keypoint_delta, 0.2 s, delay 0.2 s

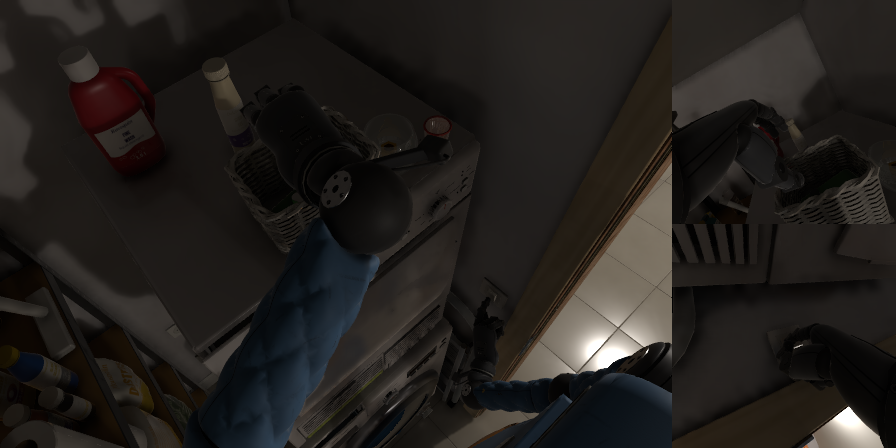R 327 1261 500, 69 35 64, -26 -70 66, 0, tips 35 77 94, 30 111 120, 6 40 65, -13 38 60. L -80 389 392, -16 83 54, 53 53 -66, 68, tips 17 -4 124, 27 -89 124, 6 -89 124, -16 -89 121. Camera 2294, -9 82 56, 99 10 0

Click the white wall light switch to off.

R476495489506505489507505490t501500501i500499500m500500500r500499501 L506500506497498503502503497t500500500i500500500m500500500r500500500
